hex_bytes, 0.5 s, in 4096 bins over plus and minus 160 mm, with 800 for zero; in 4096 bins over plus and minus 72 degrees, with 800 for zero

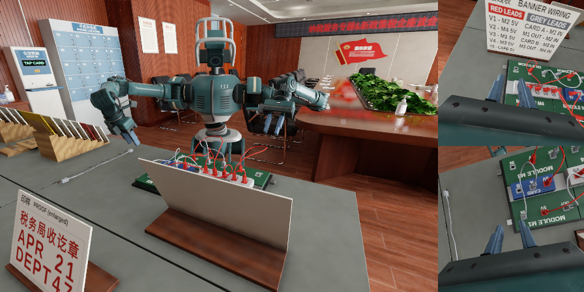R -359 313 806, 20 90 39, 89 0 -45, 33. L 190 244 729, -37 69 -62, -86 0 51, 30. Base. Camera 512, 0 38 92, 100 1 0

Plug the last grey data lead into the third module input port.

52B22E86880F58D7FCB3A800800800800800800BAA800800800
